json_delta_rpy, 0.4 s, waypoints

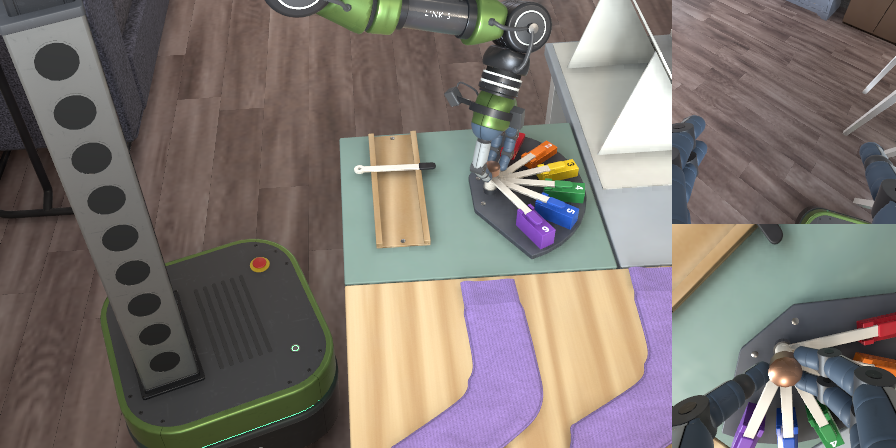R 476 -354 843, 4 2 -100, 81 59 4, 17, tips 0 -18 144, 12 17 145, -12 15 145. L 311 420 991, 69 13 -71, 18 -98 0, 126, tips 0 75 145, 12 -74 147, -12 -74 147. Base. Camera -58 -1256 1780, 20 67 -71, 93 -35 -7

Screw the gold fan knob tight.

{"right": {"position": {"x": -0.4, "y": 1.8, "z": 2.1}, "rotation": {"roll": 0.1, "pitch": 0.5, "yaw": -58.1}, "grip": 0.02, "thumb": {"thumb_x": 0.0, "thumb_y": 24.7, "thumb_z": -11.8}, "index": {"index_x": 0.0, "index_y": -18.2, "index_z": -7.3}, "middle": {"middle_x": 0.0, "middle_y": -16.1, "middle_z": -6.7}}, "left": {"position": {"x": -0.1, "y": 0.2, "z": -0.1}}, "base": {"forward": -0.1, "left": 0.0, "turn_left": 0.0}}
